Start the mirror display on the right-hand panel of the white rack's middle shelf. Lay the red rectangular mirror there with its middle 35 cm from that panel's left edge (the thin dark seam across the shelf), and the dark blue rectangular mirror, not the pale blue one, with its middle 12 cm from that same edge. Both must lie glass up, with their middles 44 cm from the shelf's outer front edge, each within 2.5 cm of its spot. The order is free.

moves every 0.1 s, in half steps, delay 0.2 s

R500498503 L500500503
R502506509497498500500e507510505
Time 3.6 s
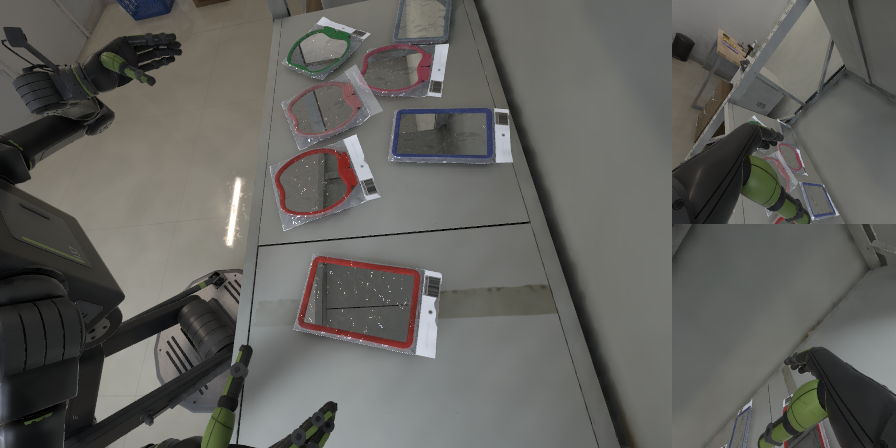C561 R467604251551514585583517447096t515488623i521606624m504606625r487607622l472604602e364636198 L399591393597519486486498401096t515512623i521394624m504394625r487393622l472396602e310632416

R506516516492496499500e518526511
R513534531485494497500e532546522
R519554550478490496500e537546524
R522564565471486494500e536524514
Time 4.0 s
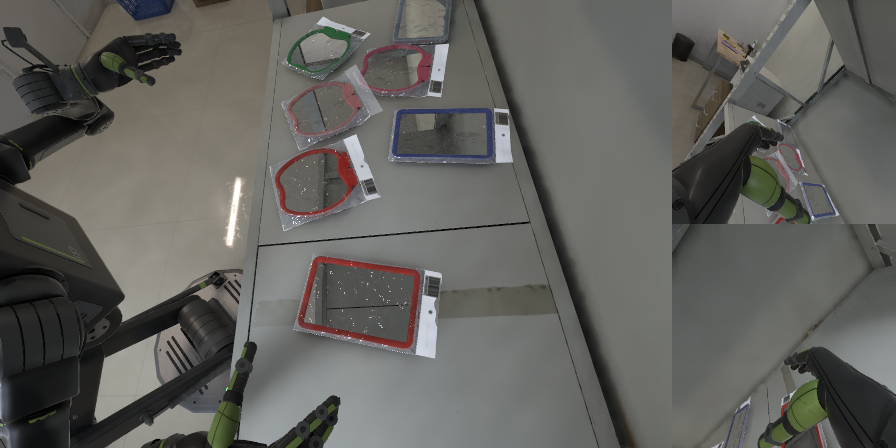C561 R468607254549517585584514448096t515488623i521606624m504606625r487607622l472604602e366639199 L399591393597519486486498401096t515512623i521394624m504394625r487393622l472396602e310632416

R523564575466486495500
R523562581466486498500
R520556584468486496500
R515552588468488496500
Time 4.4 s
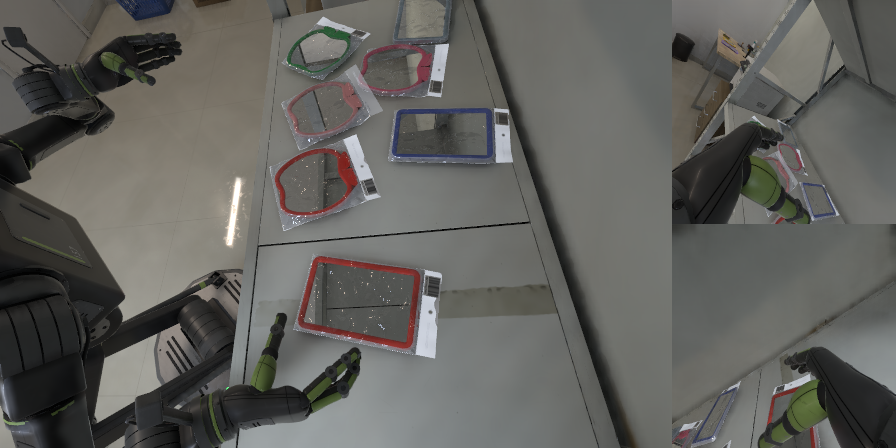C561 R472622268542535584590500456096t515488623i521606624m504606625r487607622l472604602e374645203 L399591393597519486486498401096t515512623i521394624m504394625r487393622l472396602e310632416

R513546592466488498500
R509536593465488499500
R502530588465488499500
R496524581465488499500e607454513
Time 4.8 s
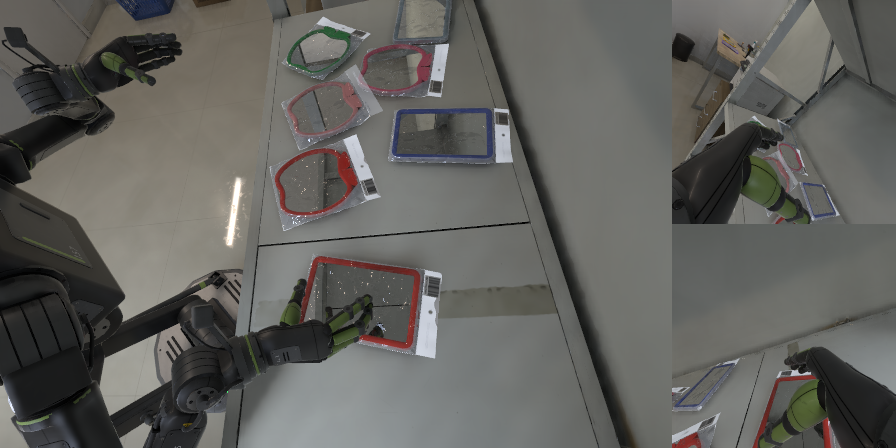C561 R476634287534554577593488467096t515488623i521606624m504606625r487607622l472604602e391646205 L399591393597520486486498401096t515512623i521394624m504394625r487393622l472396602e310632416

R491518572465488499500e608438515
R486514557466488500500e598428518
R484510546466488500500e588418519
R484510533466488500500e575410517
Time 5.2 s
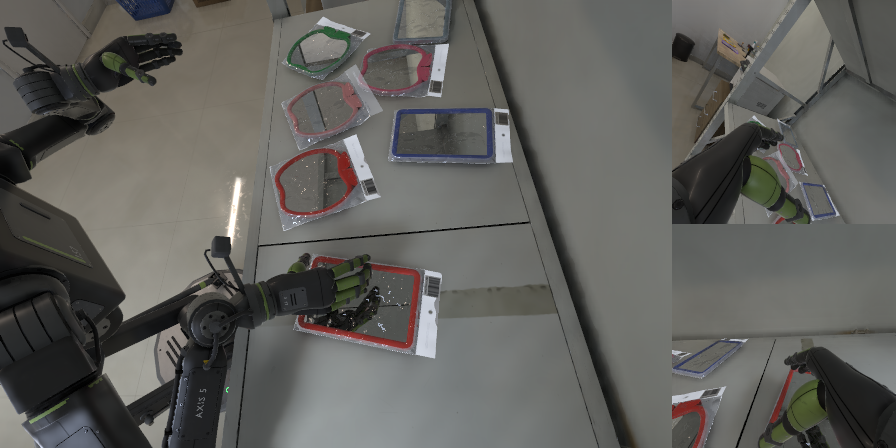C561 R474640304529572563596480479096t515488623i521606624m504606625r487607622l472604602e414637208 L399591393597520486486498401096t515512623i521394624m504394625r487393622l472396602e310632416

R481510524466488500500e571384521
R482508516469488501500e563342524
R488506508473490500500e547320533
R488508505474490501500
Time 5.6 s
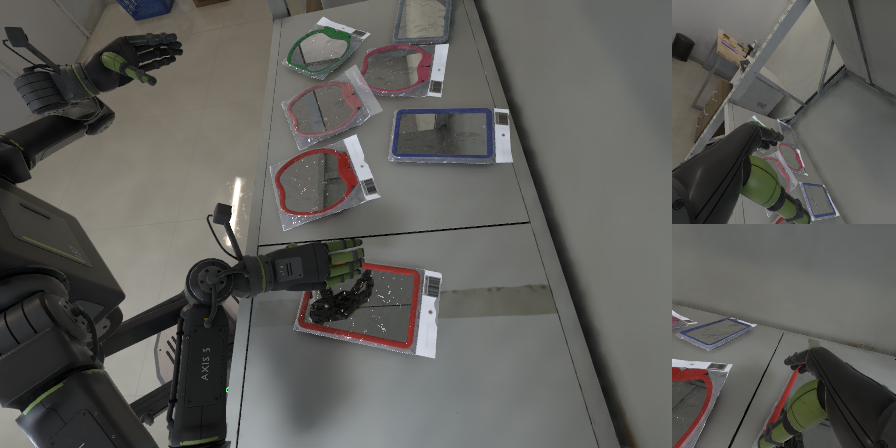C561 R471643309524586545597476493096t515488623i521606624m504606625r487607622l472604602e432616212 L399591393597520486486498401096t515512623i521394624m504394625r487393622l472396602e310632416

R487508506472490501500
R485508507467488499500
R487508506466486498500
R487508503467486499500
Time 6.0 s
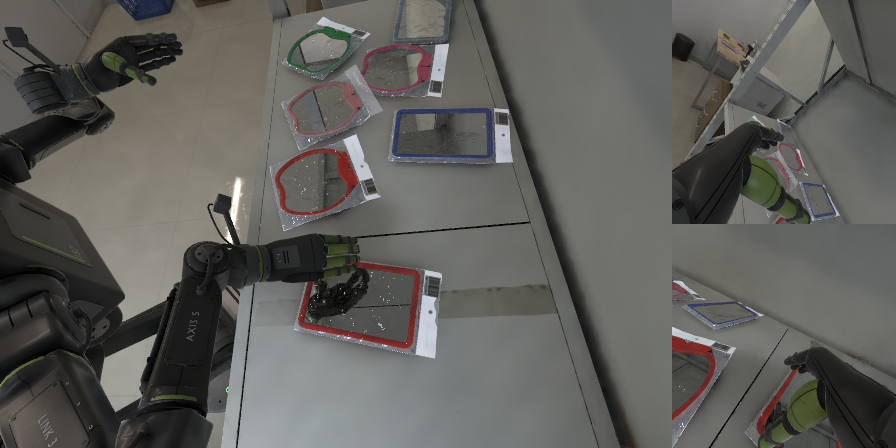C561 R469646310521594527597476506096t515488623i521606624m504606625r487607622l472604602e440583222 L399591393597520486486498401096t515512623i521394624m504394625r487393622l472396602e310632416

R489510502467486499500
R490508504466486498500
R491508502466486498500
R491508502466486498500
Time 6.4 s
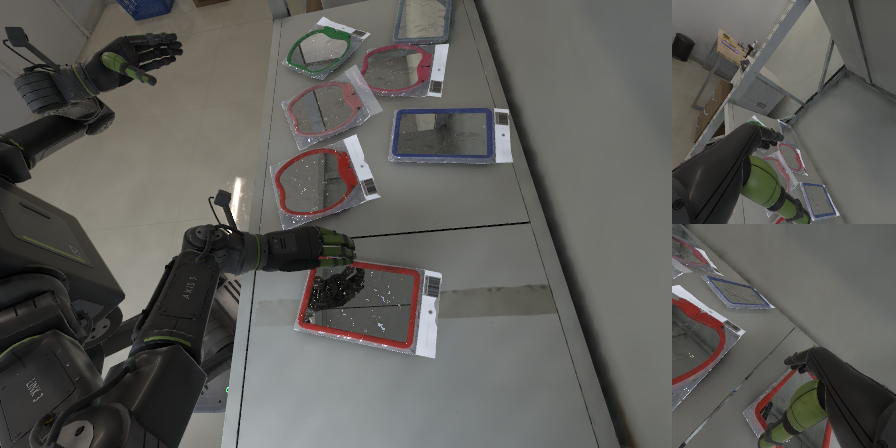C561 R466648310521598505595478522096t515488623i521606624m504606625r487607622l472604602e443570234 L399591393597520486486498401096t515512623i521394624m504394625r487393622l472396602e310632416

R491510502466486498500
R493508504469486498500
R493508504469486498500
R494508502468486496500e505496549
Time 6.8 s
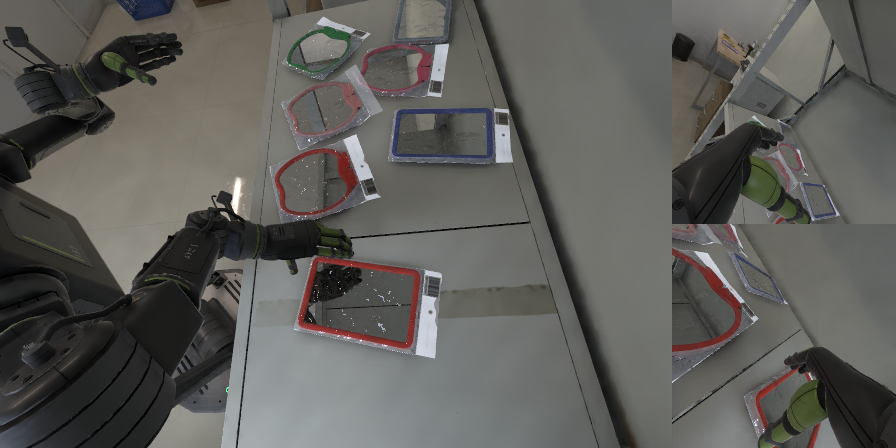C561 R465651310524596482592484537096t515488623i521606624m504606625r487607622l472604602e444561249 L399591394597520486486498401096t515512623i521394624m504394625r487393622l472396602e310632416

R495506504469486498500e510510536
R495506504472488498500e512514529
R497502503479490497500e510514523
R496502501487494498500
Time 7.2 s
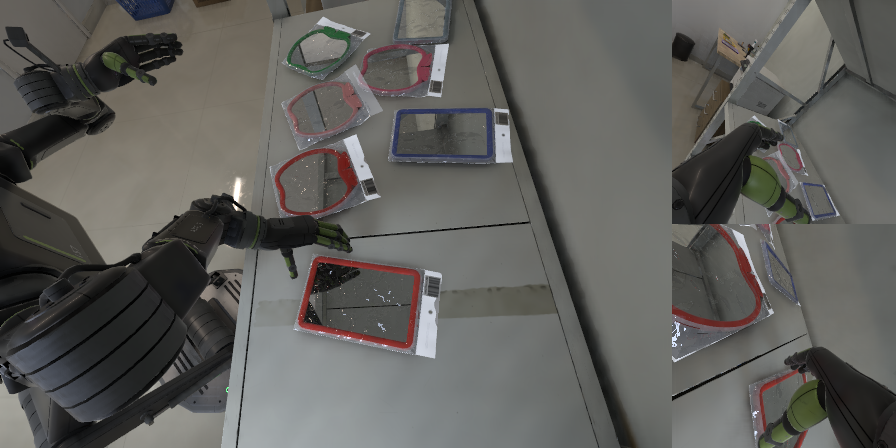C561 R464652310528589463587493549096t515488623i521606624m504606625r487607622l472604602e445560259 L399591394597520486486498401096t515512623i521394624m504394625r487393622l472396602e310632416

R497500500494498500500e504508505
hold
hold
hold
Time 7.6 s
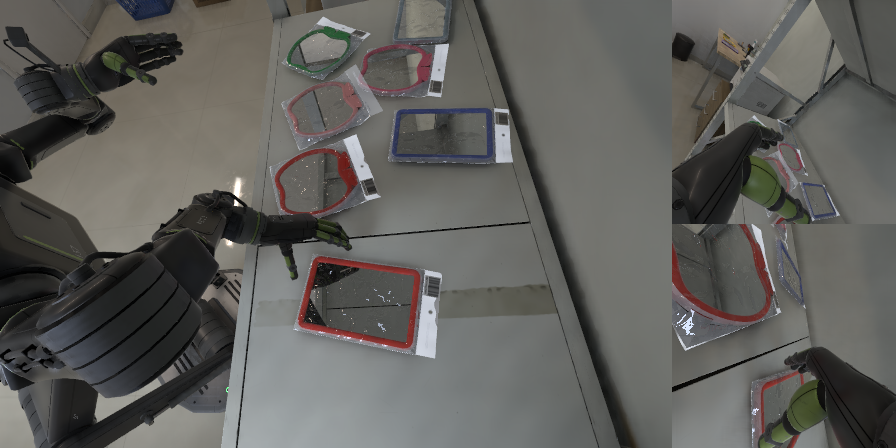C561 R464653310530585456585497553096t515488623i521606624m504606625r487607622l472604602e447562263 L399591394597520486486498401096t515512623i521394624m504394625r487393622l472396602e310632416

hold
hold
R499496498
hold
R496496498
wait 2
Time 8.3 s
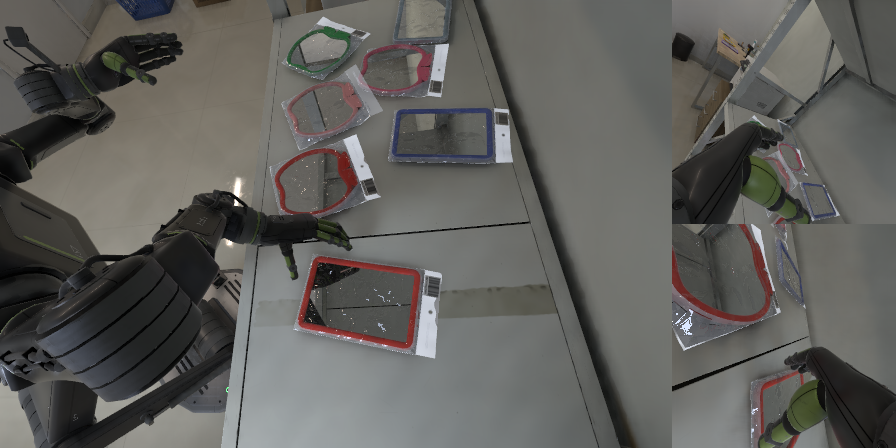C561 R464653310530585457585497553096t515488623i521606624m504606625r487607622l472604602e447562262 L399591394597520486486498401096t515512623i521394624m504394625r487393622l472396602e310632416

hold
R499508498499498498500
R499516498
R499518498
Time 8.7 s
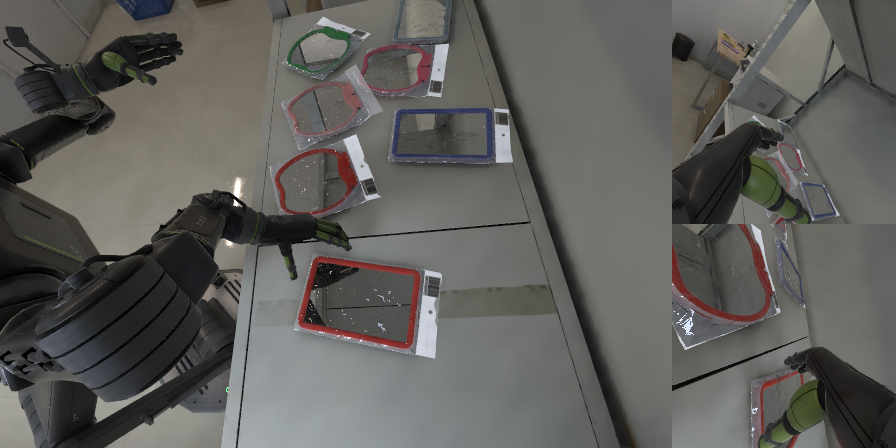C561 R464653310530585457585497553096t515488623i521606624m504606625r487607622l472604602e447562262 L399591394597520486486498401096t515512623i521394624m504394625r487393622l472396602e310632416

R499516498
R502508493
R507498486
R515498474
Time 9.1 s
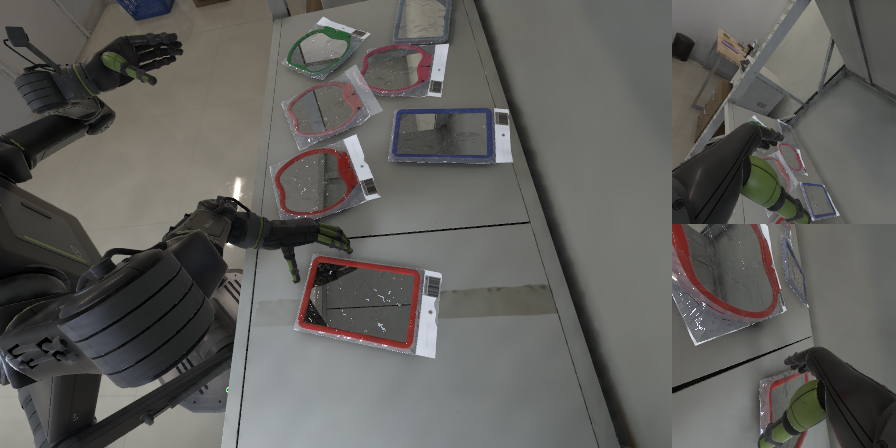C561 R464657310531584456585497553096t515488623i521606624m504606625r487607622l472604602e448564265 L399591394597520486486498401096t515512623i521394624m504394625r487393622l472396602e310632416

R523500462499498498500
R535498449497496497500
R544496438497494497500
R549498431496494495500
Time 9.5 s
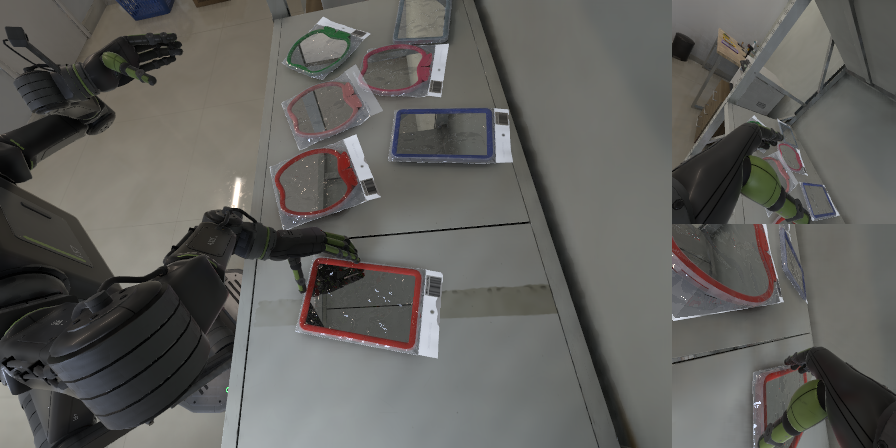C561 R468657303532584456584496554096t515487623i521606624m504606625r487607622l472604602e448565258 L399591394597519486486498401096t515512623i521394624m504394625r487393622l472396602e310632416

R549498428496494495500
R551496427496494495500
R550496430495494494500
R550496430493494495500
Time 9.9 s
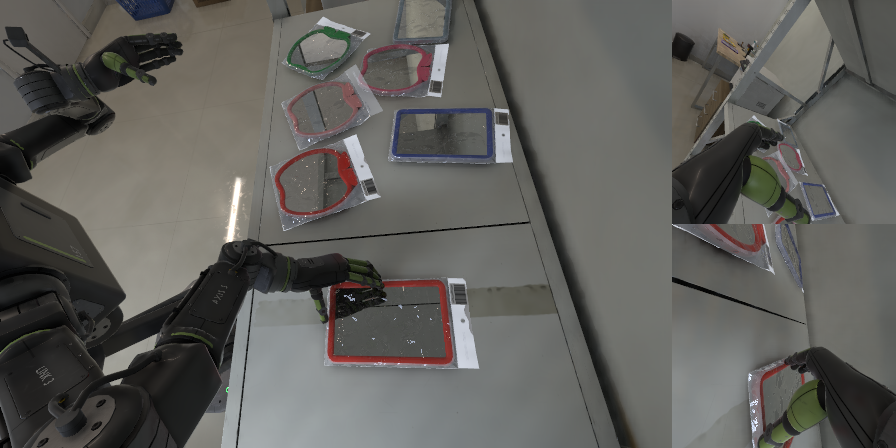C561 R480657288536582455581496558096t515487623i521606624m504606625r487607622l472604602e444569238 L399591393597520486486498401096t515512623i521394624m504394625r487393622l472396602e310632416

R550494430495494497500t500501500
R552492429496492495500
R551492427497492497500
R549494428500494500500t500499500
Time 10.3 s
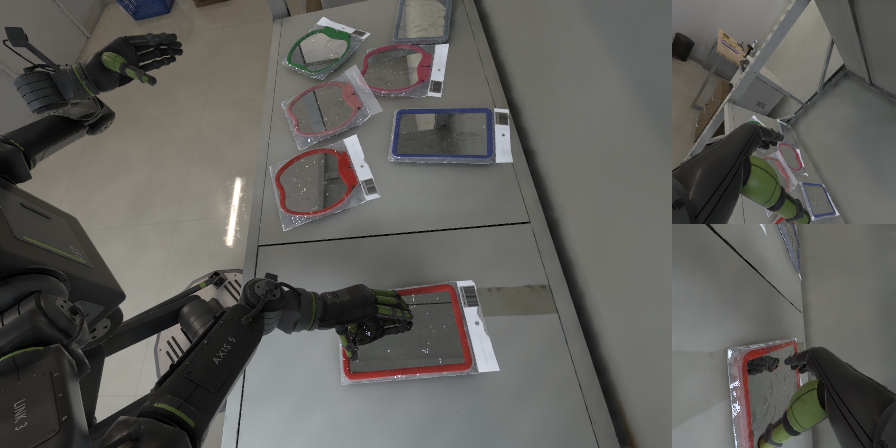C561 R492656272541579454578496562096t515488623i521606624m504606625r487607622l472604602e436569224 L399591393597520486486498401096t515512623i521394624m504394625r487393622l472396602e310632416

R550494430500494500500
R547496435499492498500
R539500445499494498500
R525502462500496500500
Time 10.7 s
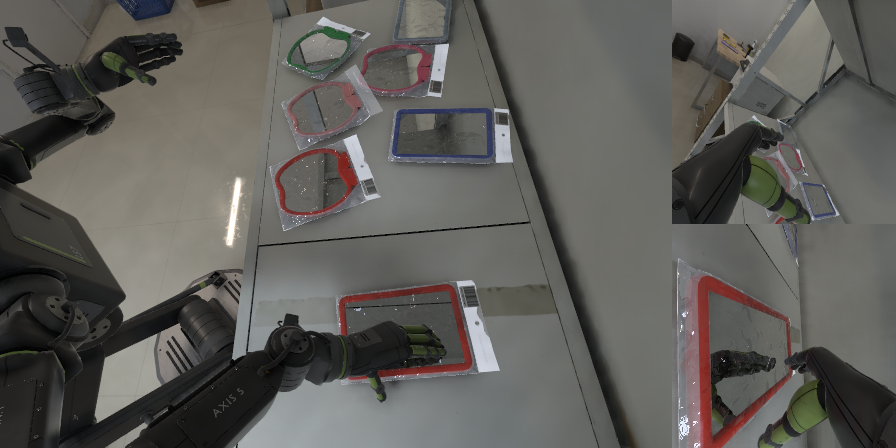C561 R503656256544579456574496567096t515487623i521606624m504606625r487607622l472604602e430564220 L399591393597520486486498401096t515512623i521394624m504394625r487393622l472396602e310632416

R514500477
R506498489
hold
hold
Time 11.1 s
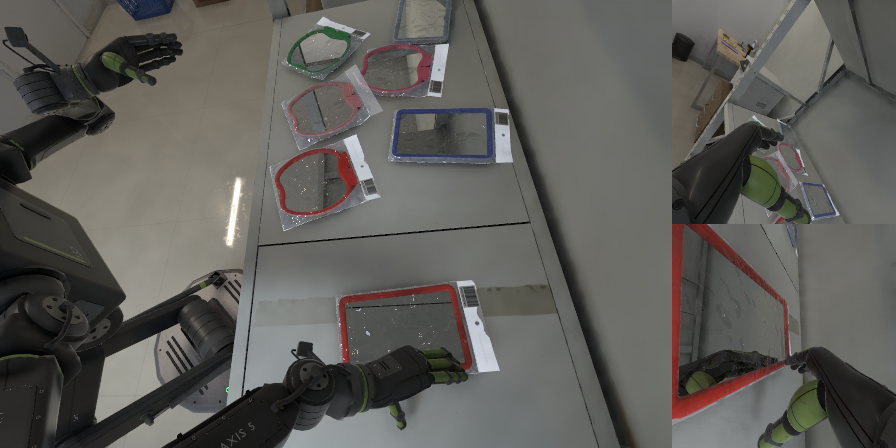C561 R509656249545579457572496569096t515488623i521606624m504606625r487607622l472604602e428565218 L399591393597520486486498401096t515512623i521394624m504394625r487393622l472396602e310632416

R491488511
R481476524503500500500
R466468546504500502500
R450468565504502505500
